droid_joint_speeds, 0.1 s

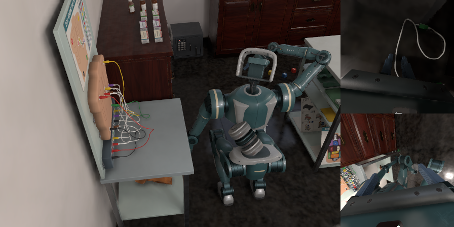R joints -25 131 53 120 -23 60 -142, 324 -87 807, -5 60 -80, 17 -79 -59, 110. L joints 4 25 -107 18 21 -24 3, 45 514 27, -6 53 -85, 99 13 1, 24. Torso joints 11. Base. Camera -1342 558 2028, 73 -4 -68, -9 -100 -4

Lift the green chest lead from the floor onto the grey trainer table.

[0.00, 0.00, 0.00, 0.00, 0.00, 0.00, 0.00, 0.00, -0.03, -0.08, 0.05, -0.17, 0.12, 0.17, -0.14, 0.78, 0.000, 0.000, 0.000, 0.00]
